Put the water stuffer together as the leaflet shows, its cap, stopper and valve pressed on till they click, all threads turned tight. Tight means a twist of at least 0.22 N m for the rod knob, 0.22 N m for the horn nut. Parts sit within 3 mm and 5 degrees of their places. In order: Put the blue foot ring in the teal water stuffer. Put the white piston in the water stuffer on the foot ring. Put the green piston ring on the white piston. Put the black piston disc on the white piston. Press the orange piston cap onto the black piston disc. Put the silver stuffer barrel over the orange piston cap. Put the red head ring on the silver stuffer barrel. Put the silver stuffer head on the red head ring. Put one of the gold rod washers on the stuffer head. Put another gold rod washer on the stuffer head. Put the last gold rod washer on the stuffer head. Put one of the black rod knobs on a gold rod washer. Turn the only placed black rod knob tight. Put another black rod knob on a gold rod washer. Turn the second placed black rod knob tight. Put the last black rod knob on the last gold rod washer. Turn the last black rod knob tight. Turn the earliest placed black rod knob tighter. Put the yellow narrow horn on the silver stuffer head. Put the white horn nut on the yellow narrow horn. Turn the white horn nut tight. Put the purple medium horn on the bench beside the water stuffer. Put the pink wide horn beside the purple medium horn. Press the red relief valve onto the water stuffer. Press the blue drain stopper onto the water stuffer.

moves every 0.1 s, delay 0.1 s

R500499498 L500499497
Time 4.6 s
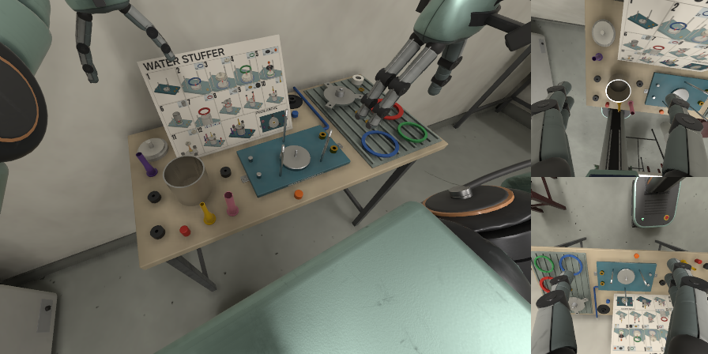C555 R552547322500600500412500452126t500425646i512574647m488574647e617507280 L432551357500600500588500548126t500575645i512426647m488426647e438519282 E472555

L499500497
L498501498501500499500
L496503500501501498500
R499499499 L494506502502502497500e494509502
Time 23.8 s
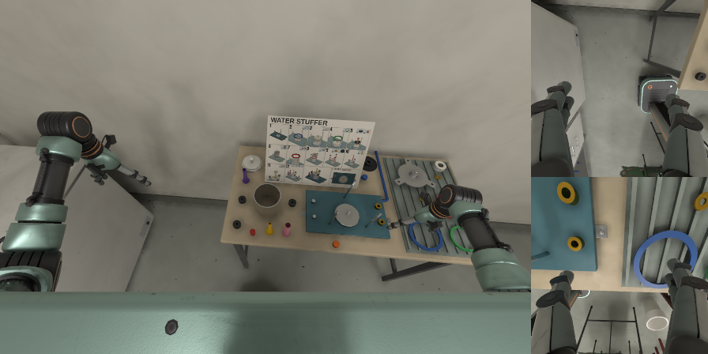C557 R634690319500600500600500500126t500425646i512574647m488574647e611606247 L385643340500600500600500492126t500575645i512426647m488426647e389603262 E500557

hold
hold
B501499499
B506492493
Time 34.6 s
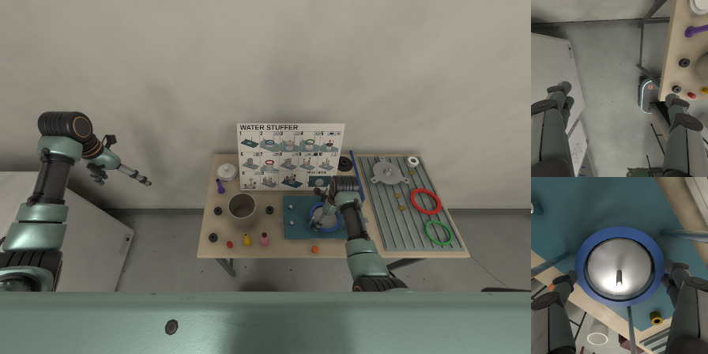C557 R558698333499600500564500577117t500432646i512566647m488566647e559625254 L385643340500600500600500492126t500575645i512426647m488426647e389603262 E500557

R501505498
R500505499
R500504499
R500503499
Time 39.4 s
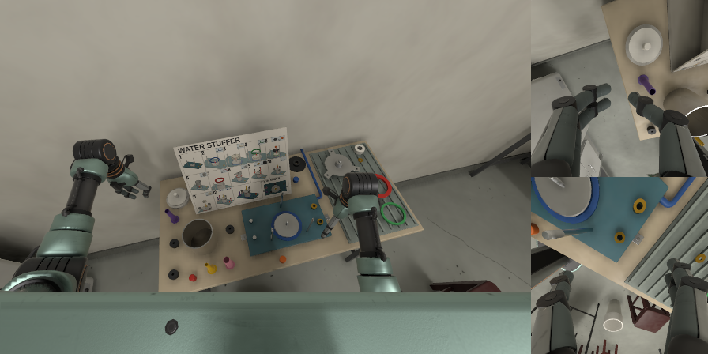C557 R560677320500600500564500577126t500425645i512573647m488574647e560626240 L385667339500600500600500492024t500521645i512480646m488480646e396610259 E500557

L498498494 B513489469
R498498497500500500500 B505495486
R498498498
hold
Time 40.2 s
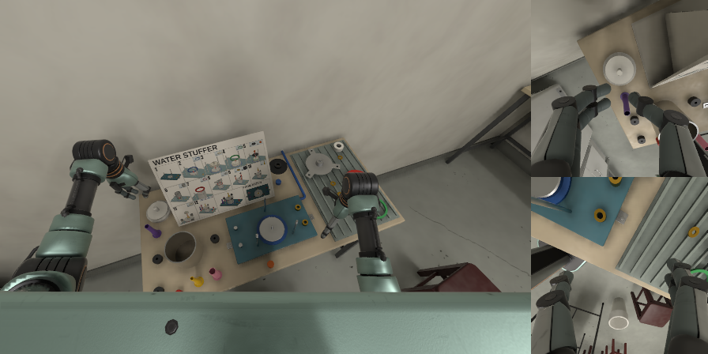C557 R561677322500600500564500577126t500425645i512573647m488574647e562626243 L385667340500600500600500492024t500521645i512480646m488480646e398610261 E500557

hold
hold
hold
L500513500
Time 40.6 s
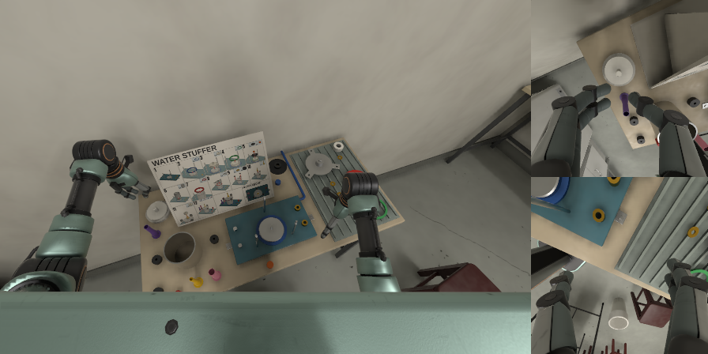C557 R560677321500600500564500577126t500425645i512573647m488574647e561626242 L385667340500600500600500492024t500521645i512480646m488480646e397610261 E500557

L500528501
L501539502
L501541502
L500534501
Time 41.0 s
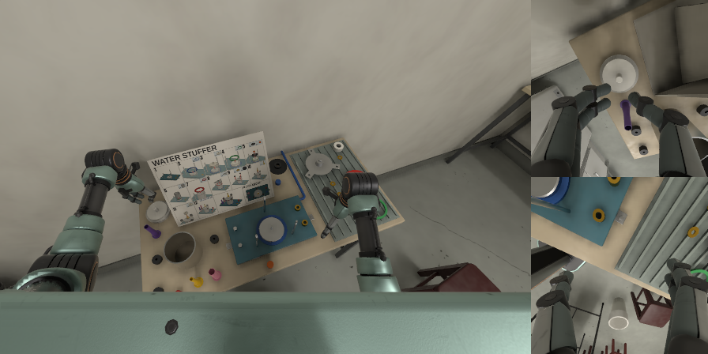C557 R560677321500600500564500577126t500425645i512573647m488574647e561626242 L385680341500600500600500492024t500521645i512480646m488480646e401611263 E500557

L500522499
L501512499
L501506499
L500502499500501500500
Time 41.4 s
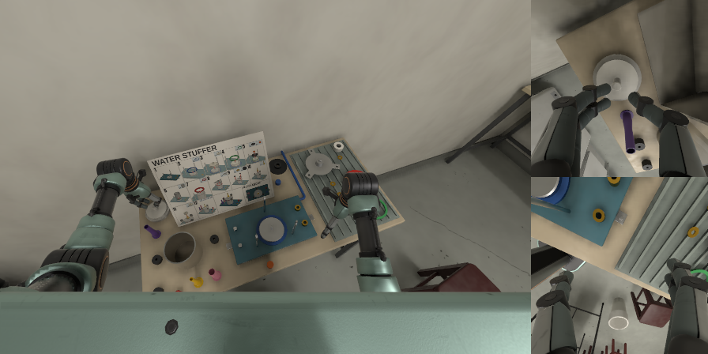C557 R560677321500600500564500577126t500425645i512573647m488574647e561626242 L385690341500600500600500492024t500521645i512480646m488480646e405612266 E500557

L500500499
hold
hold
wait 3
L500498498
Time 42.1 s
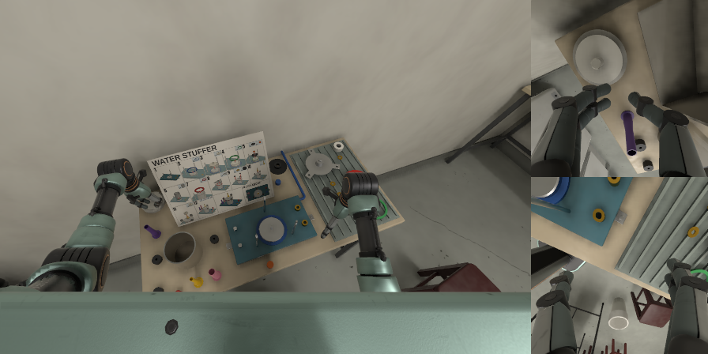C557 R560677321500600500564500577126t500425645i512573647m488574647e561626242 L385690341500600500600500491024t500521645i512480646m488480646e405612267 E500557

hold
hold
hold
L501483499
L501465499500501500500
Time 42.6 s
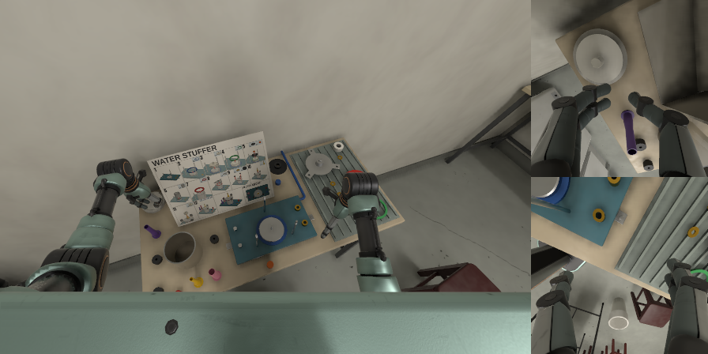C557 R560677321500600500564500577126t500425645i512573647m488574647e561626242 L385690341500600500600500491024t500521645i512480646m488480646e405612266 E500557

L500454496500506500500
L499452492500514500500
L498461488500524500500
L498474485500532500500
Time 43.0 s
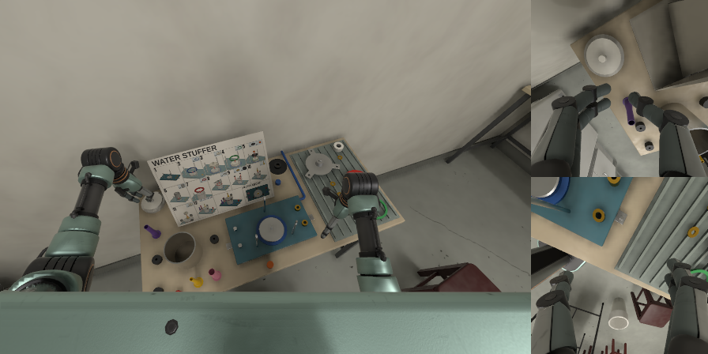C557 R560677321500600500564500577126t500425645i512573647m488574647e561626242 L384670339500600500597500476024t500521645i512480646m488480646e397610259 E500557

L497482483500536500500
L497487483500535500500
L497489484500535500500
L497490484500536500500
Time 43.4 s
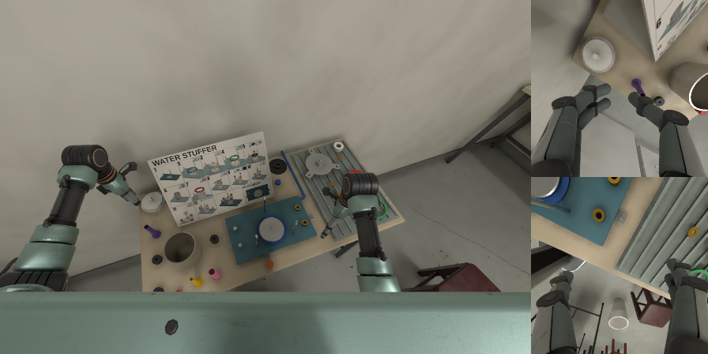C557 R560677321500600500564500577126t500425645i512573647m488574647e561626242 L383664333500600501576501435024t500521645i512480646m488480646e391608253 E500557

L498491483499537500500
L498491483499536500500
L498491483500536500500
L498491484500534500500
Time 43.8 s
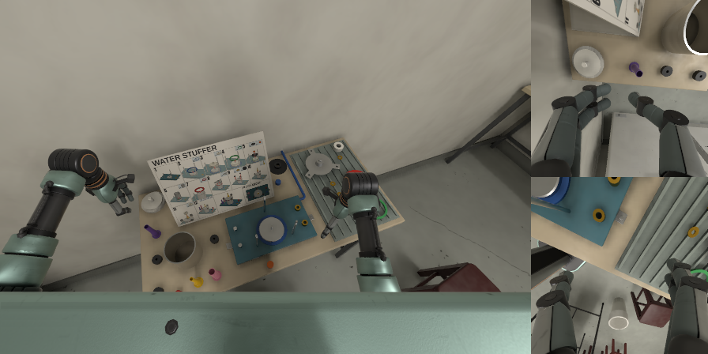C557 R560677321500600500564500577126t500425645i512573647m488574647e561626242 L382660326500600500531500405024t500521645i512480646m488480646e384603246 E500557

L498493486500529500500
L499494490500521499500
L500496494500512499500
L500498497500506500500
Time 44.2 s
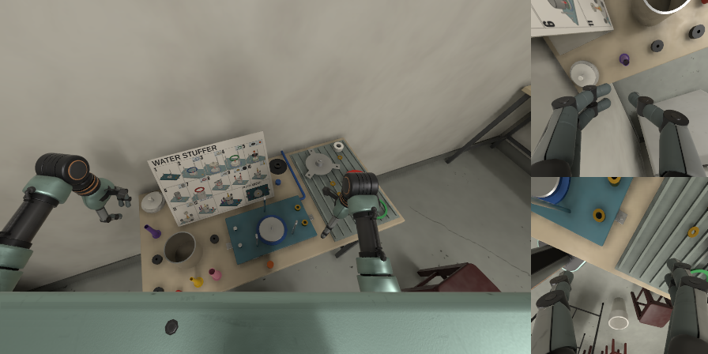C557 R561677322500600500564500577126t500425645i512573647m488574647e561626243 L381657321500600500487500401024t500521645i512480646m488480646e377596241 E500557

hold
hold
B500500499
L501498499500500500500 B498504489
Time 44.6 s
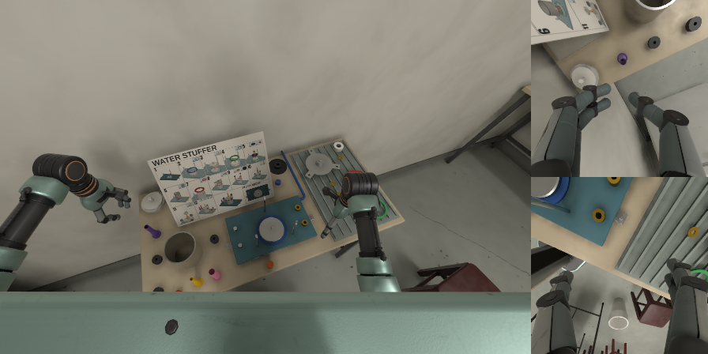C557 R561677322500600500564500577126t500425645i512573647m488574647e561626243 L381657320500600500483500401024t500521645i512480646m488480646e377596240 E500557

B496511472
B494518455
B493521448
B493519452
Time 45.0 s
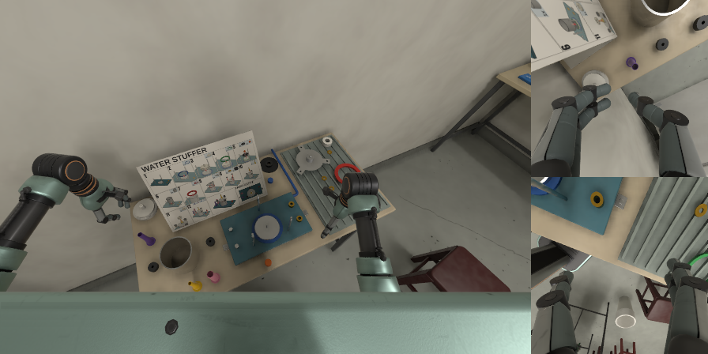C557 R560677321500600499564501577126t500425645i512573647m488574647e561626244 L380657320500600500483500401024t500521645i512480646m488480646e377596238 E500557

B495514465
B498507483
L504498500
hold
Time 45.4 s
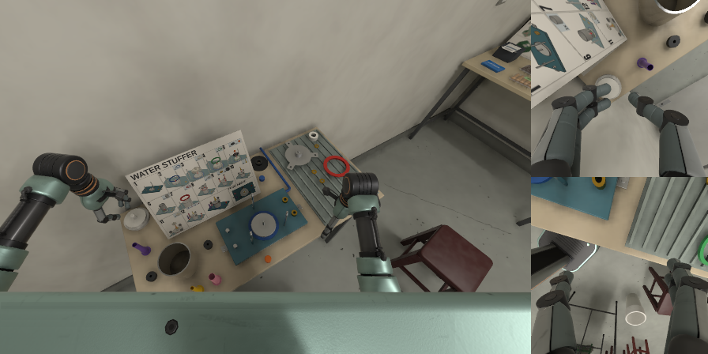C557 R561677322500600500564500577126t500425645i512573647m488574647e563626243 L381657321500600500483500401024t500521645i512480646m488480646e378596241 E500557

hold
hold
hold
hold
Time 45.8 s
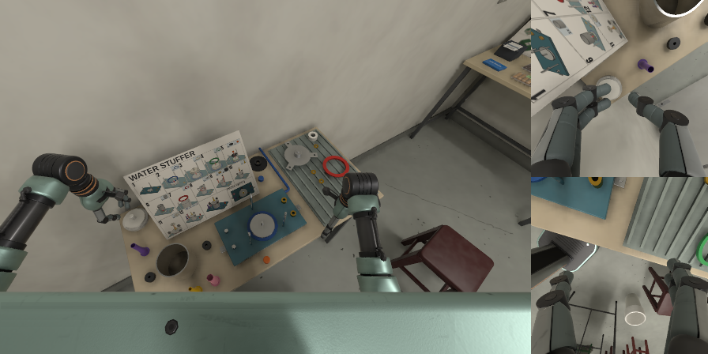C557 R560677321500600500564500577126t500425645i512573647m488574647e561626242 L381657320500600500483500401024t500521645i512480646m488480646e377596240 E500557

hold
hold
hold
L493512505
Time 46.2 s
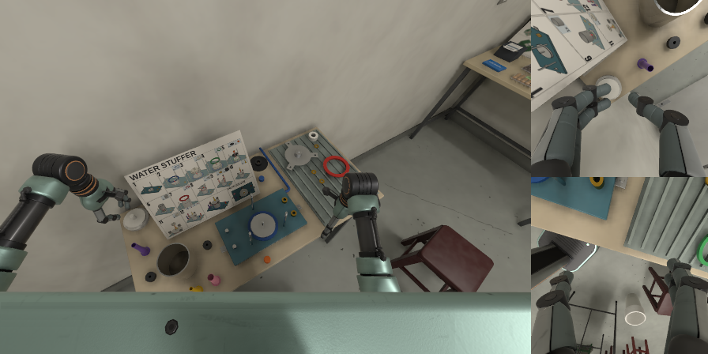C557 R561677322500600500564500577126t500425645i512573647m488574647e561626243 L381657320500600500483500401024t500521645i512480646m488480646e377596240 E500557

L484526510
L479536514
L477541517
L476542518
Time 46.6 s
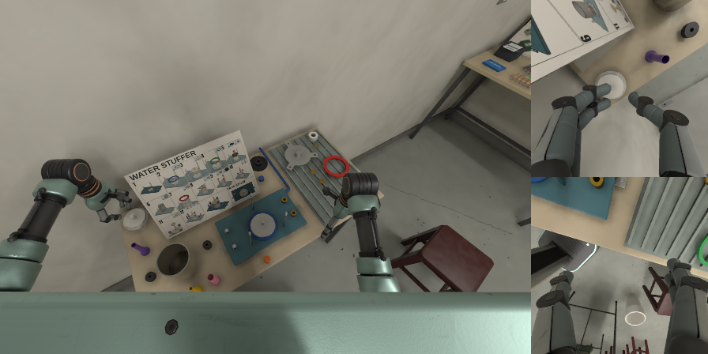C557 R561677322500600500564500577126t500425645i512573647m488574647e561626243 L373669326501600500483500401024t500521645i512480646m488480646e383602246 E500557

L477541517
L483536512
L491527505
L497515501
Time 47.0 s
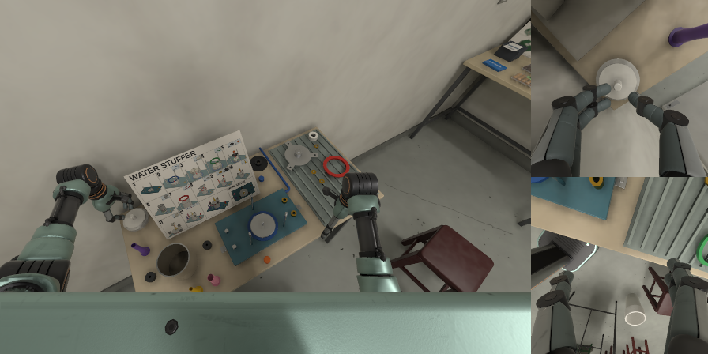C557 R560677321500600500564500577126t500425645i512573647m488574647e561626242 L365687331501600500483500401024t500521645i512480646m488480646e392607259 E500557

L500507499
hold
hold
hold
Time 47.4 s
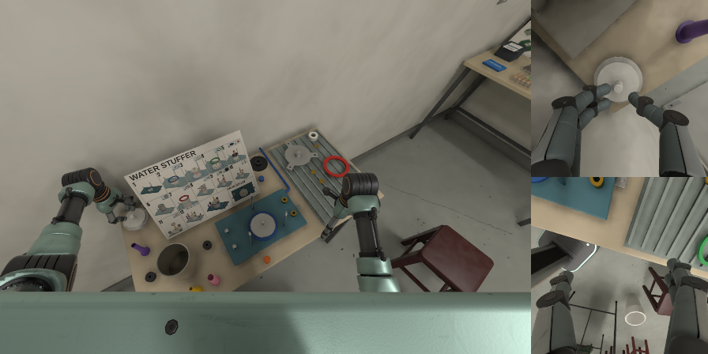C557 R560677321500600500564500577126t500425645i512573647m488574647e561626242 L364690332500600500483500401024t500521645i512480646m488480646e394607262 E500557

hold
L500509500
L499518500
L500520500
L501516499
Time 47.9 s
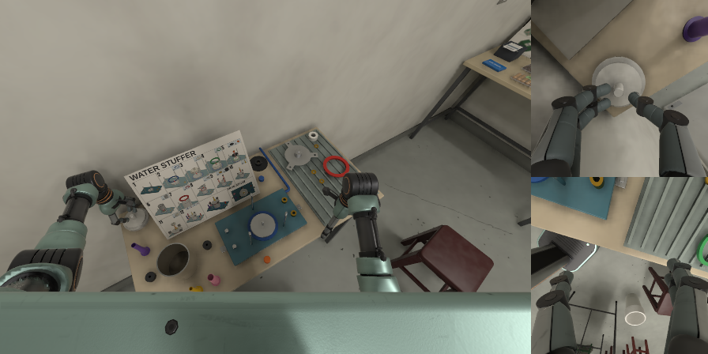C557 R561677321500600500564500577126t500425645i512573647m488574647e561626242 L364695332500600500483500401024t500521645i512480646m488480646e396607265 E500557

L501510499500500501500
L501504499
L500501499
hold
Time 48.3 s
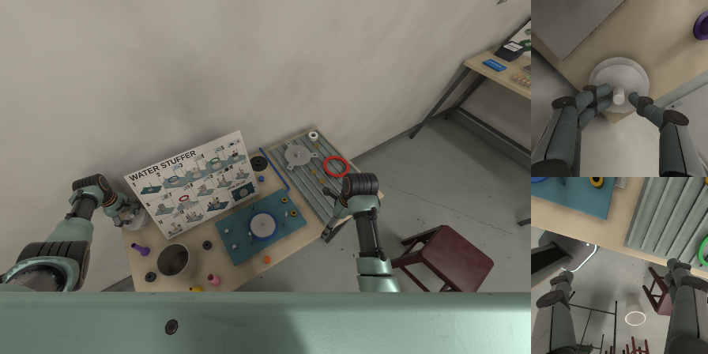C557 R560677321500600500564500577126t500425645i512573647m488574647e561626242 L364700332500600500483500401024t500521645i512480646m488480646e398607268 E500557

L501498499
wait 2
Lt500497500i500504500m500504500
Lt500496500i500505500m500505500
Lt500496500
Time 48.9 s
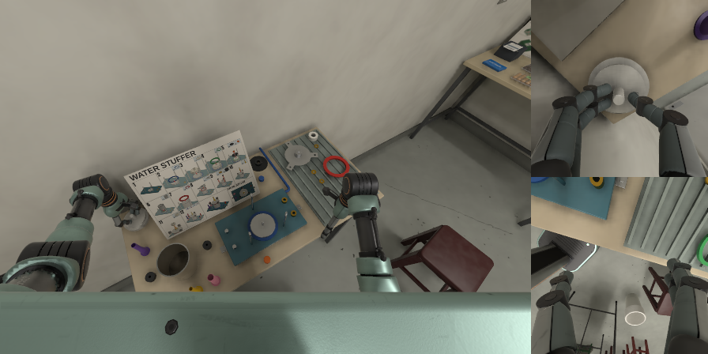C557 R560677321500600500564500577126t500425645i512573647m488574647e561626242 L364700332500600500483500401021t500520645i512482647m488482647e398607268 E500557

Lt500496500i500505500m500505500
Lt500496500i500505500m500505500
Lt500496500i500505500m500505500
Lt500496500i500505500m500505500
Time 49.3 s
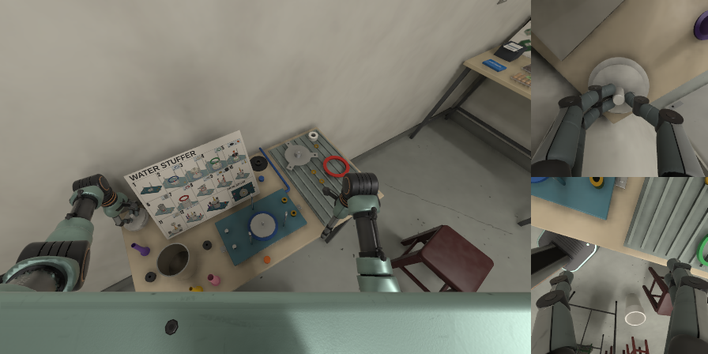C557 R560677321500600500564500577126t500425645i512573647m488574647e561626242 L364700332500600500483500401010t500515645i512487647m488488647e398607268 E500557

Lt500501500i500500499m500505500
Li500500499m500505500
Lt500499500i500502500m500501500
Lt500490496i500509497m500506497
Lt500483493i500514495m500510495
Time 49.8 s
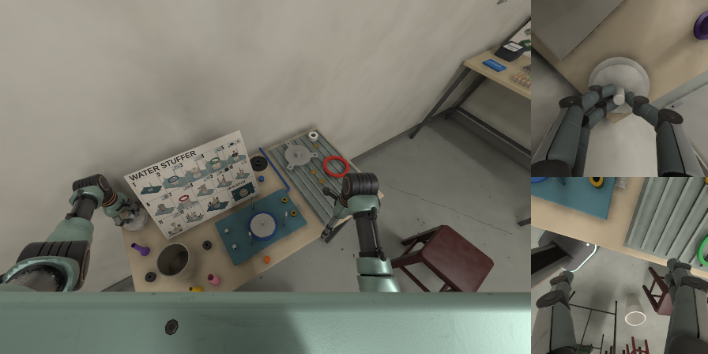C557 R560677321500600500564500577126t500425645i512573647m488574647e561626242 L364700332500600500483500401008t500515646i512488647m488493647e398607268 E500557

Lt500483492i500514494m500511494
Li500515494m500508496
L501496499t500485493i500517493m500503499
L501482499t500485493i500518492m500501500
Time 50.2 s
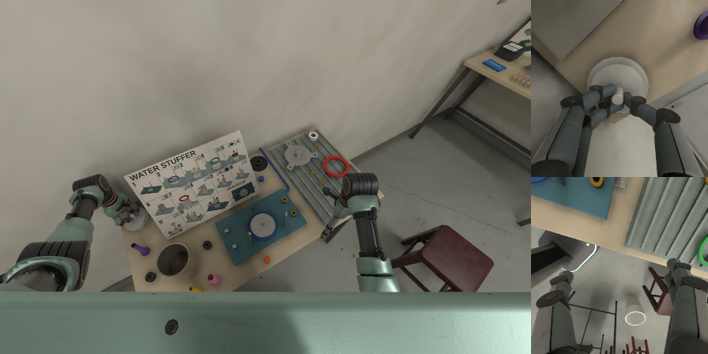C557 R561677321500600500564500577126t500425645i512573647m488574647e561626242 L364700332500600500483500401000t500511644i512488647m488500643e398607268 E500557

L501465498t500485493i500519491
L503455492t500483492i500521490m500504499
L507451485t500481490i500523489m500506498
L512454476500499499500i500524488
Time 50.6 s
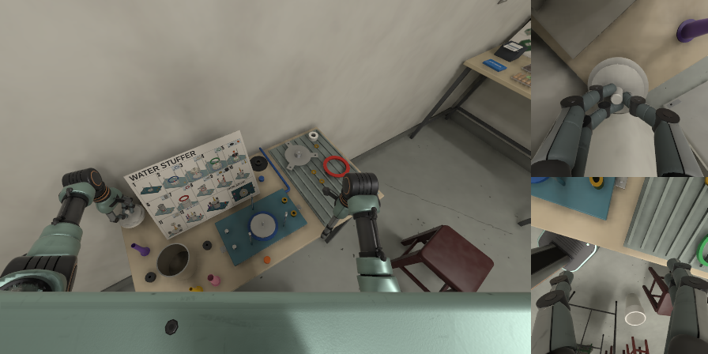C557 R561677321500600500564500577126t500425645i512573647m488574647e561626242 L364688331499600500483500401000t500510644i512488647m488499644e393607259 E500557

L518460467t500481490i500525488
L524470459500499499500t500481490i500525487m500503499
L528478456500498500500
L537482462500498499500i500526487m500501500
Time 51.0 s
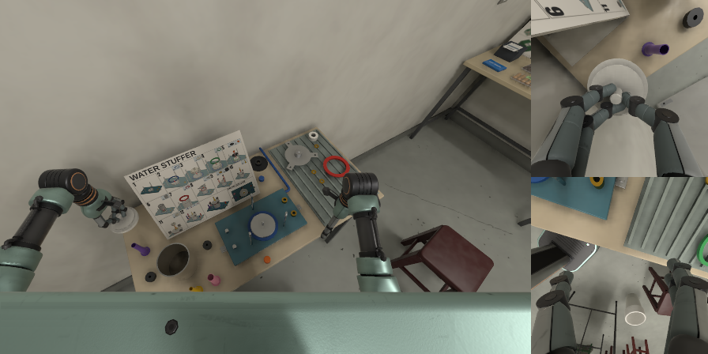C557 R561677321500600500564500577126t500425645i512573647m488574647e562626242 L371671318499600500484500401000t500509644i512488647m488502643e380599240 E500557

L547483474500498499500
L552483491500497499500t500482490i500525487m500507495
L552483506500497499500
L552484517500498499500
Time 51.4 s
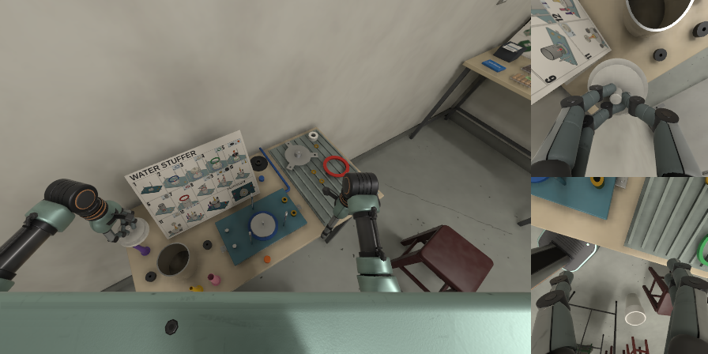C557 R561677322500600500564500577126t500425645i512573647m488574647e562626243 L390664308499600500488500401000t500509644i512488647m488503642e376594230 E500557

L550485522500498500500
L542487521
L533489518500499500500
L522492512
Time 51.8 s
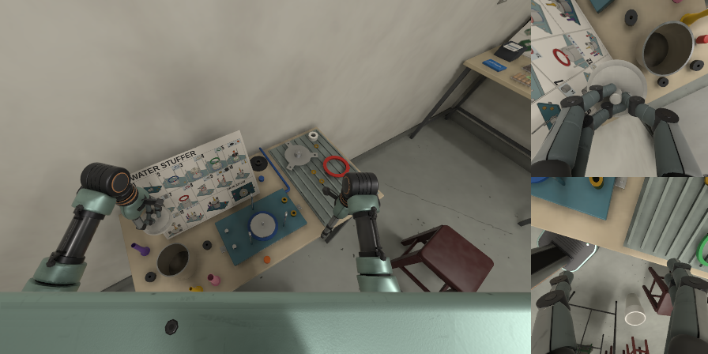C557 R560677322500600500564500577126t500425645i512573647m488574647e561626242 L410658316500600500490500400000t500509644i512488647m488503641e397614238 E500557

L511496505t500483491m500505497
L503498501
hold
L500499499
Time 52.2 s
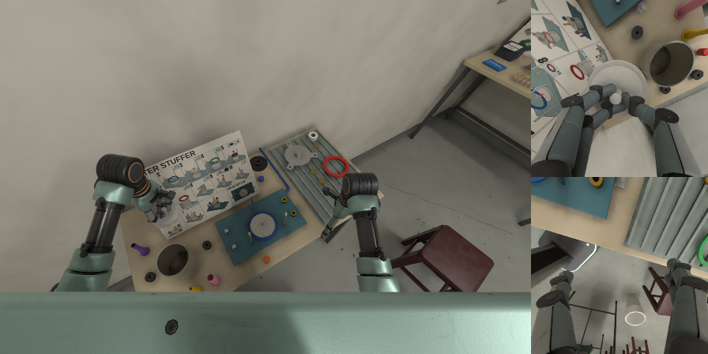C557 R560677321500600500564500577126t500425645i512573647m488574647e561626242 L416657320500600500491500400000t500509644i512488647m488503641e406619243 E500557

hold
Li500526486
hold
B500498501
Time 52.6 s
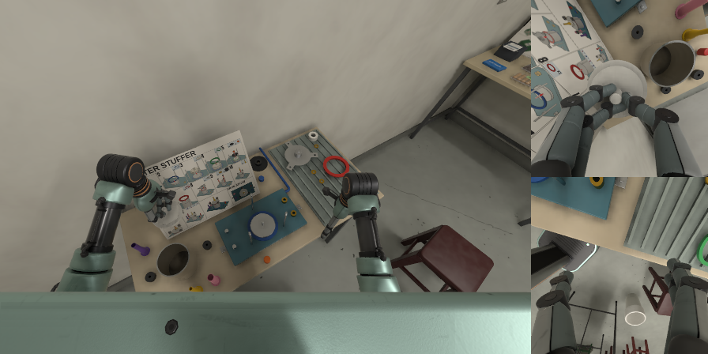C557 R560677321500600500564500577126t500425645i512573647m488574647e561626242 L416657320500600500491500400000t500509644i512488647m488503641e407619243 E500557

B499492504
B498482510
B497471516
B497461522
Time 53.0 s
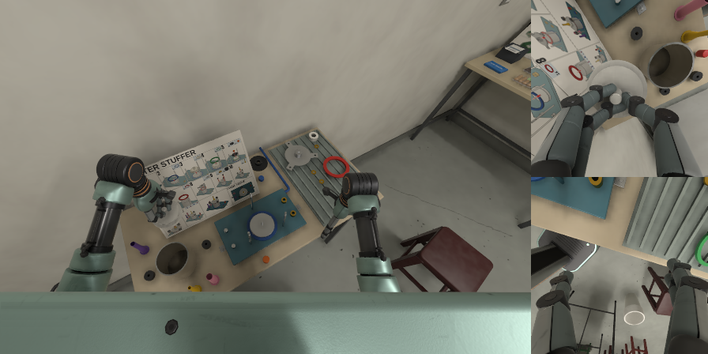C557 R561677321501600500564500577126t500425645i512573647m488574647e563626242 L417657320501600500491500400000t500509644i512488647m488503641e409619243 E500557

B496453526
Lt500484492 B495446530
B495440533
B495435536
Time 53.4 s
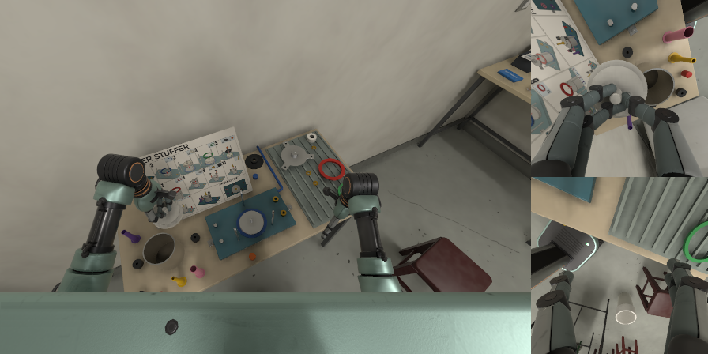C557 R561677321500600500564500577126t500425645i512573647m488574647e565626243 L416657320500600500491500400000t500509644i512488647m488503641e410619242 E500557

B495433538
B495435537
B495433537
Li500527485 B495437535
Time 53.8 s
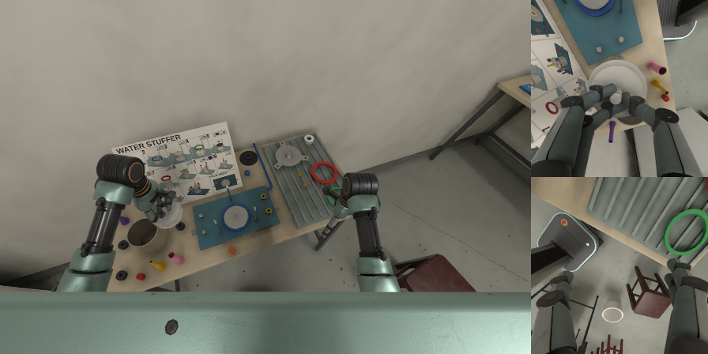C557 R560677322500600500564500577126t500425645i512573647m488574647e561626243 L416657320500600500491500400000t500509644i512488647m488503641e407619243 E500557

B495442533
B495447530
B496455525
B497464520
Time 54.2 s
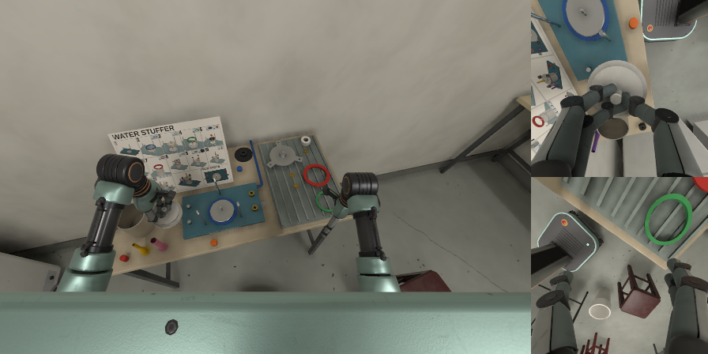C557 R560677322500600500564500577126t500425645i512573647m488574647e560626243 L416657320500600500491500400000t500509644i512488647m488504641e406619243 E500557

B498473515
B498484509
hold
hold
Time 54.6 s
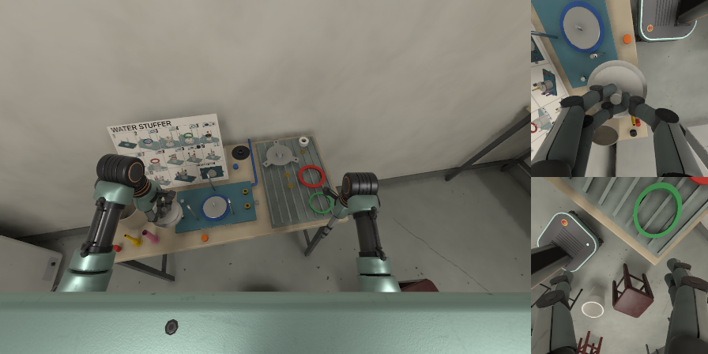C557 R560677322500600500564501577126t500425645i512573647m488574647e560626243 L415657320500600500491500400000t500509644i512488647m488504641e405619243 E500557

hold
hold
hold
hold
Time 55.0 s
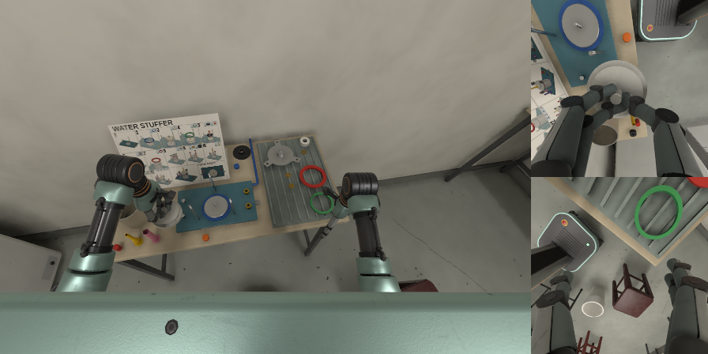C557 R561677321500600500564500577126t500425645i512573647m488574647e562626242 L416657320500600500491500400000t500509644i512488647m488504641e408619243 E500557

hold
hold
hold
L502499501
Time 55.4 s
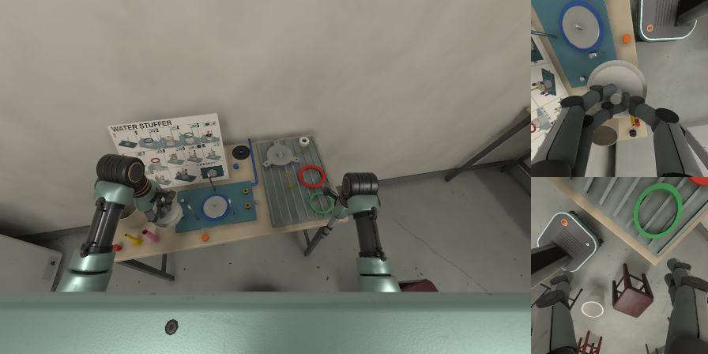C557 R560677321500600500564500577126t500425645i512573647m488574647e561626242 L416657320500600500491500400000t500509644i512488647m488504641e406619243 E500557

L513498510500499500500t500485493i500527484
L526497520500498500500
L537496528500497500500
L542495532500496500500
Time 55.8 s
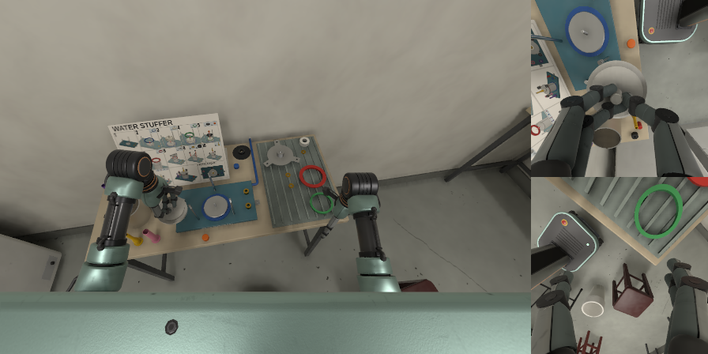C557 R561677322500600500564500577126t500425645i512573647m488574647e562626243 L422657325500600500493500400000t500510644i512489647m488505641e416622249 E500557

L542496533500496500500
L538498530500497501500
L530504523501498500500
L521511516501498500500
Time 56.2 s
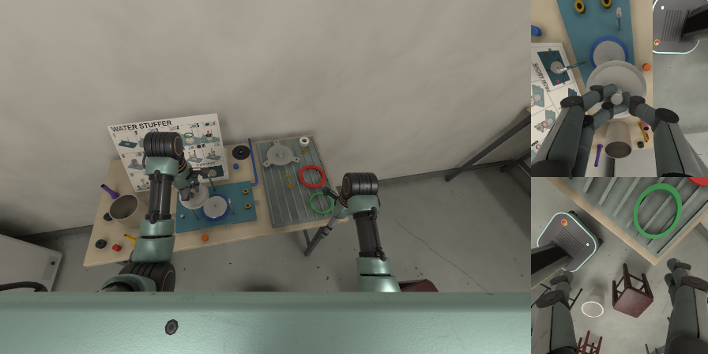C557 R560677321500600500564500577126t500425645i512573647m488574647e561626242 L438656338500600499498499400000t500510645i512489646m488505641e438622263 E500557

L512515509
L506514505
L503514502
L501513500
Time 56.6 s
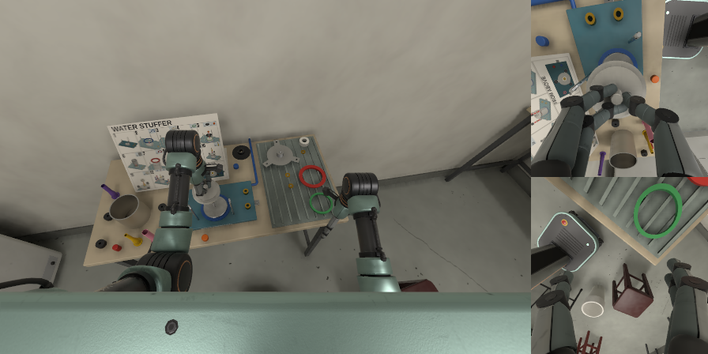C557 R560677321500600500564500577126t500425645i512573647m488574647e561626242 L445662344500600500500500400000t500510645i512489646m488505641e445621266 E500557

L501512499
L500511499
L500512498
L499512498
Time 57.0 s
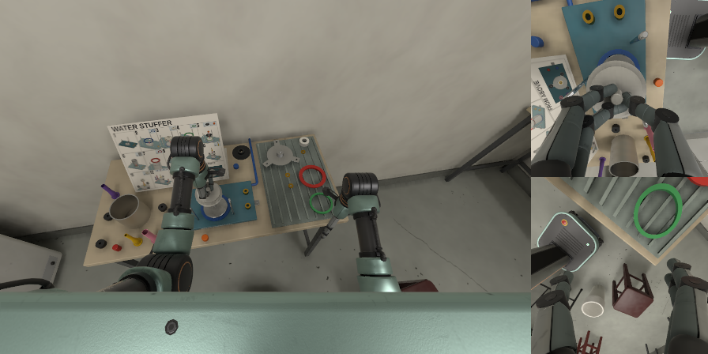C557 R560677321500600500564500577126t500425645i512573647m488574647e561626242 L446668344500600500500500400000t500510645i512489646m488505641e445621265 E500557

L500512499
L500512499
L500512499
L500512499
